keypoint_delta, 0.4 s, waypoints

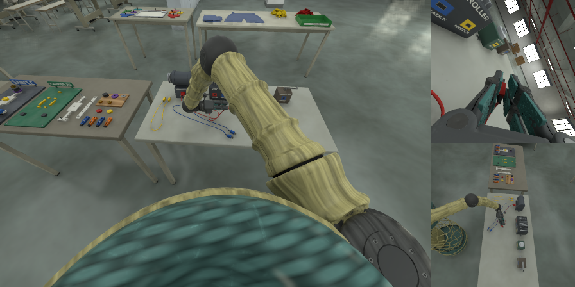R 60 645 773, 95 20 24, 31 -73 -61, 13. Base. Head -14 54. Camera 1600, 0 81 59, 100 0 0

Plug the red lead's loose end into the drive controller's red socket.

R472513518478479553471491581 B500500500
